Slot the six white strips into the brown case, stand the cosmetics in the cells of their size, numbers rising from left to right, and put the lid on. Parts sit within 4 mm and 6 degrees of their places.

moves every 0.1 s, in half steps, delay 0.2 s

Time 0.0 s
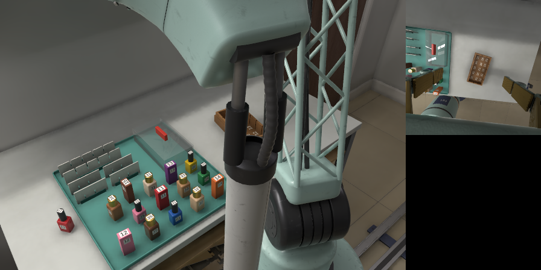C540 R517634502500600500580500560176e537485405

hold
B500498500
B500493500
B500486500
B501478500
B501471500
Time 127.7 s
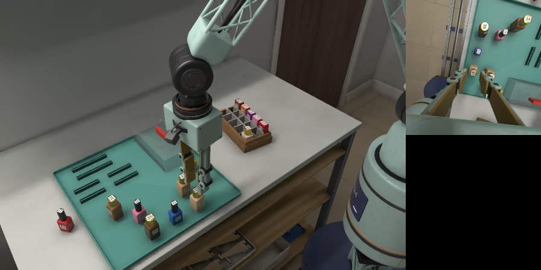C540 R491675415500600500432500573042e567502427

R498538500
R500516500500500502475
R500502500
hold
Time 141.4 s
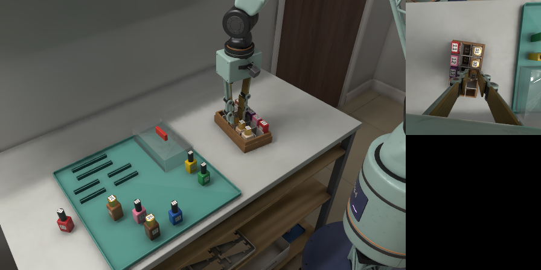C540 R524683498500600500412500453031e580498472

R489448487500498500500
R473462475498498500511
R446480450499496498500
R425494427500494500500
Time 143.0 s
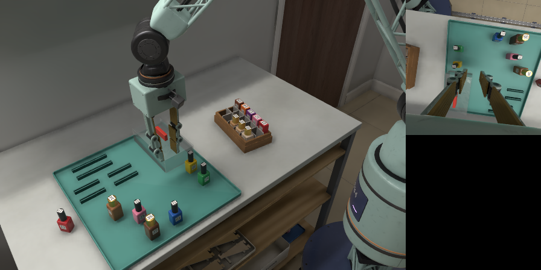C540 R467671441502600502421502438042e556508441

R409504413497492505500
R411506414497492505500
R422510422497492505500
R434514438497494503500
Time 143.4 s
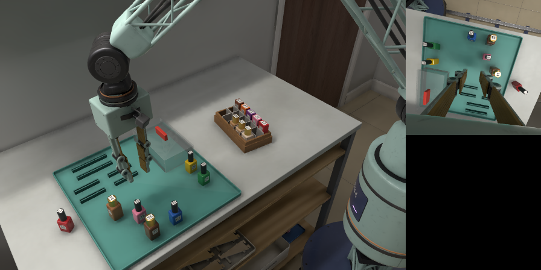C540 R447672421502600501425502434042e544518431

R453514456497496503500
R471516475
R488508489497498505500
hold
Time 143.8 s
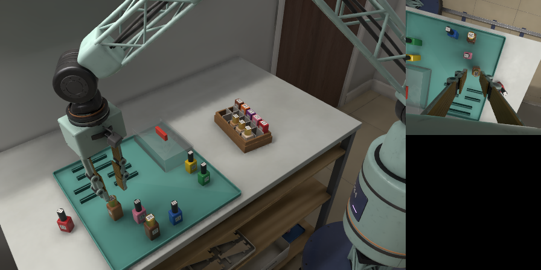C540 R435674409502600501428502431042e534528423

R500500502
hold
hold
hold
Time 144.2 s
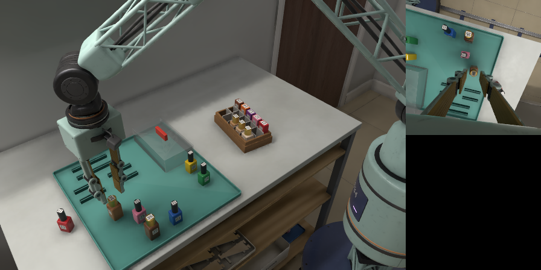C540 R434675408500600500428500430042e533529423

R498500500500482500500
R496500499500466500500
R496500499500466500500
R498500500500474500500
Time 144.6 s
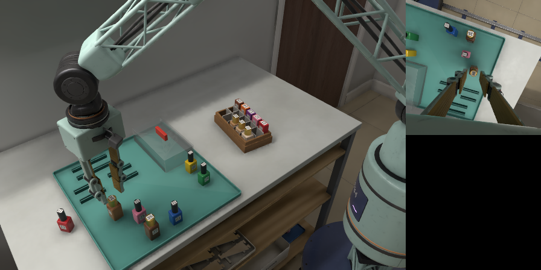C540 R434675408500600500435500424042e533529423

R498500500500486500500
hold
hold
R500500500500500500500
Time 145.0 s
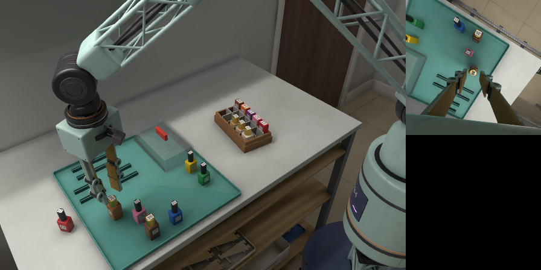C540 R433675408500600500448500414042e533529423

R502500500500504500500
R502504499500526500500
R504510499500546500500
R502528500500534500500
R502538500
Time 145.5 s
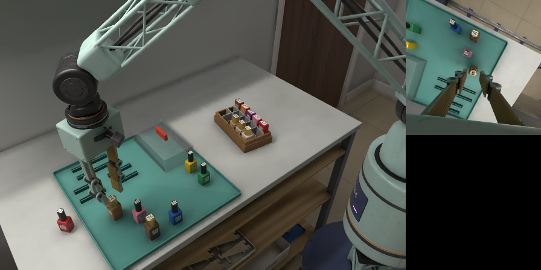C540 R433675408500600500437500422042e533529423

R500532500
R500514500500500500475
hold
hold
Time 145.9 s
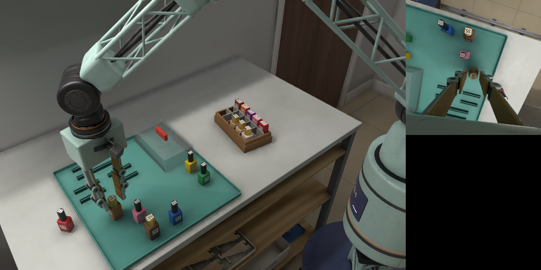C540 R434682408500600500430500429042e531532423

hold
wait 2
R500496500
R500474500498500500490
R503448503
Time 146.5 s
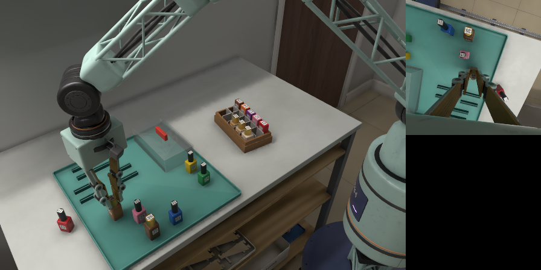C540 R434682408500600500430500429023e530532423

R518422521498502500500
R536410541497504497500
R556418567495506497500
R571442584497506495500
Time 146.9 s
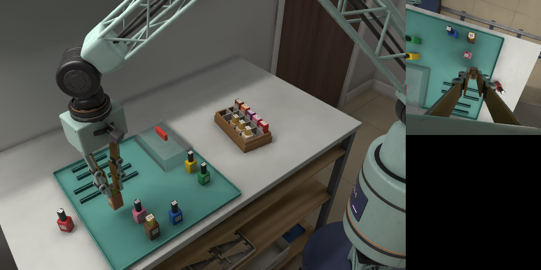C540 R435672409500600499429499429023e535526424

R579464592497508495500
R583478595497508493500
R584488600499508494500
R584496600499508494500
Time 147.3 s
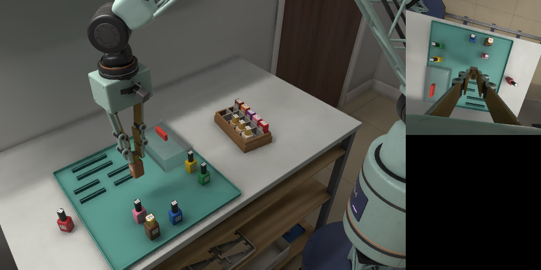C540 R452658429500600495425497434023e550513435

R584500600499508494500
R584500600499508494500
R584500598500508492500
R586500600502508492500
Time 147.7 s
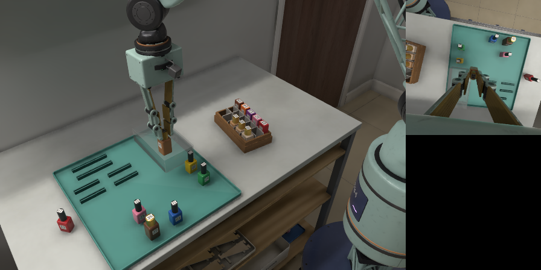C540 R467657448501600492422496438023e562504447

R584502600501508494500
R584500600501508494500
R584502600499508494500
R586502598499508494500
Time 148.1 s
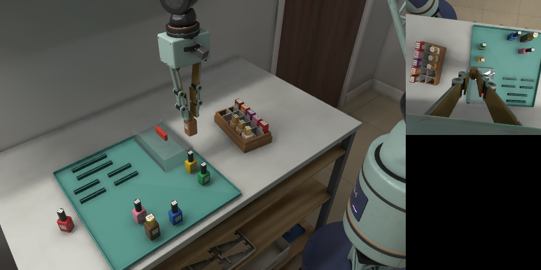C540 R488657472503599490417497444023e573499458

R586504598502508492500
R582506597502508492500
R572510587501506494500
R561512572503506495500
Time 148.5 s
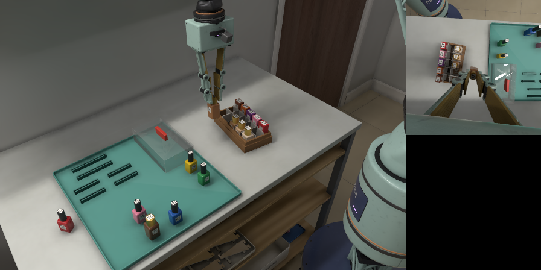C540 R504657491504599488414497449023e583496468

R542514549
R524516530
R511510513
R503504505502500499500
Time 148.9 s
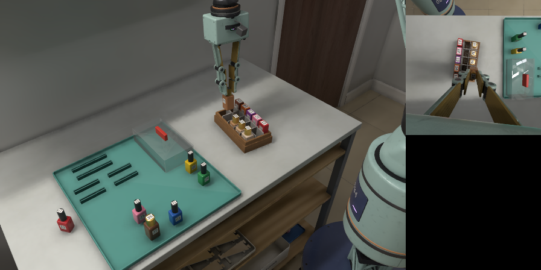C540 R517660507505599487412498452023e588495475

R500500500
hold
R500504500
R500520498
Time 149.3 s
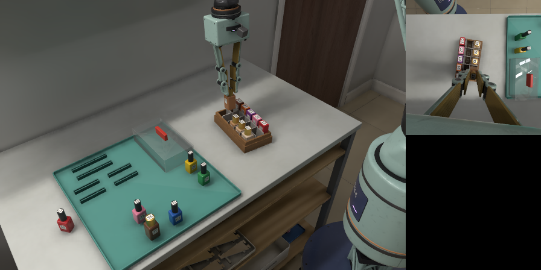C540 R518661508506599489412500452023e588495476

R500536498
R499536498
R499526498
R500516498
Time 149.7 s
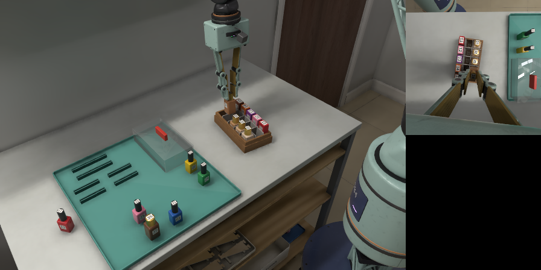C540 R518666508506599488412500452023e585497477

R500512500
R499508504
R501506506
R503506503502500500500
